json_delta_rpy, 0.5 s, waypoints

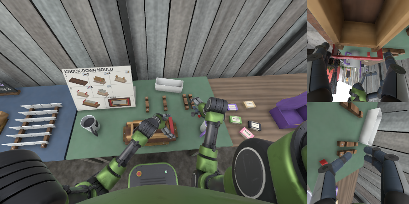R 497 -293 986, 74 20 -64, 59 27 76, 28, tips 0 -23 146, 12 22 146, -12 22 146. L 384 -133 923, 0 -64 -76, 100 1 0, 126, tips 0 75 145, 12 -74 147, -12 -74 146. Base. Camera 100 -5 1704, 51 -3 -86, -7 -100 0

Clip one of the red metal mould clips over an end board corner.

{"right": {"position": {"x": 0.3, "y": 0.0, "z": -0.4}, "grip": 0.23, "thumb": {"thumb_x": 0.0, "thumb_y": 0.1, "thumb_z": 0.0}, "index": {"index_x": 0.0, "index_y": 0.1, "index_z": -0.1}, "middle": {"middle_x": 0.0, "middle_y": 0.1, "middle_z": -0.1}}, "left": {"position": {"x": -0.2, "y": -1.4, "z": 2.6}, "rotation": {"roll": 2.1, "pitch": 1.4, "yaw": 0.9}, "thumb": {"thumb_x": 0.0, "thumb_y": 0.3, "thumb_z": -0.1}, "index": {"index_x": 0.0, "index_y": -0.6, "index_z": -0.7}, "middle": {"middle_x": 0.0, "middle_y": -0.8, "middle_z": 0.4}}, "base": {"forward": 0.0, "left": -0.8, "turn_left": 0.0}}
